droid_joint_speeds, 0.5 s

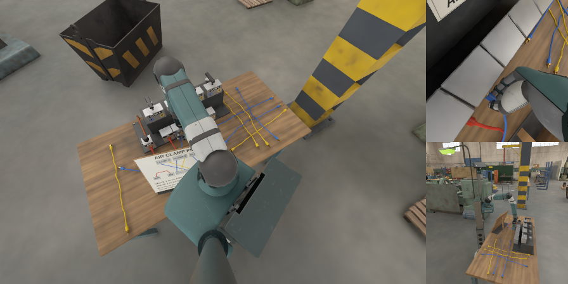R joints 23 69 98 22 93, 464 -137 879, 15 59 -79, -43 -68 -59, 8, tips 12 33 124, 20 57 125, 4 55 126. Torso joints 880. Base. Head -51 63. Camera -21 124 1811, 28 -35 -89, -78 -62 0

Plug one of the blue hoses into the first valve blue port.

[0.00, 0.02, -0.09, 0.07, 0.00, 1.00, 0.000, 0.000, 0.000, 0.000, 0.000, 0.000, 0.000, 0.000, 0.000, 0.000, 0.000, 0.000, 0.000, 0.00, 0.00]
